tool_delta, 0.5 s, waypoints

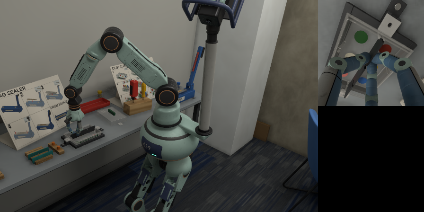R -383 874 1428, 3 100 1, -73 2 68, 0, tips 0 -9 146, 6 5 145, -5 5 146. Base. Camera 920, 4 43 90, 100 -8 0

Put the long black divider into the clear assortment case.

R500500512500500500504t500515491i484489488m517489487 B500500500
